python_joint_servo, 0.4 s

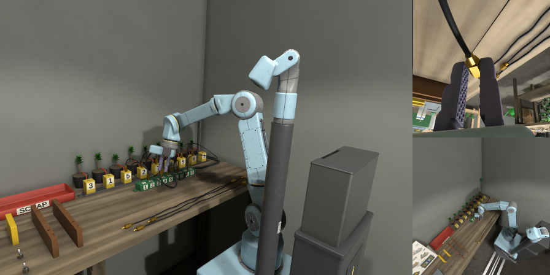R joints 15 14 32 104 -11 73 -138, 472 143 133, -4 27 -96, -77 -63 -14, 14. Torso joints 326. Base. Camera -342 725 510, 68 -69 -23, -70 -71 5
arm.servo_j([0.257, 0.240, 0.566, 1.819, -0.189, 1.276, -2.409])
arm.gripper.move(0.014)
torso.move(0.326)
base.move(0.000, 0.000, 0.000)

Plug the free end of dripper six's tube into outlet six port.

arm.servo_j([0.265, 0.154, 0.523, 1.718, -0.406, 1.202, -2.454])
arm.gripper.move(0.000)
